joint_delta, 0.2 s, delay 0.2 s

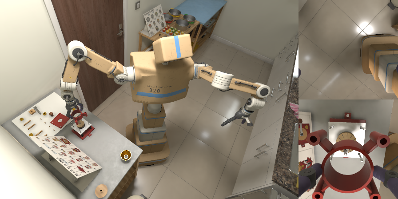R joints 5 136 -69 117 -20 21 -37, 101 -610 259, 0 0 -100, -71 71 0, 64, tips 0 -42 146, 0 39 147. L joints 126 -13 104 91 84 34 -76, 385 413 403, 0 0 -100, 0 -100 0, 126, tips 0 75 146, 0 -74 147. Torso joints 642. Base. Camera 795 -320 1305, -58 19 -79, 18 98 10

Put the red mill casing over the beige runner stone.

R487418486468512442493485t500515498i500478496 L500500499501500499499500
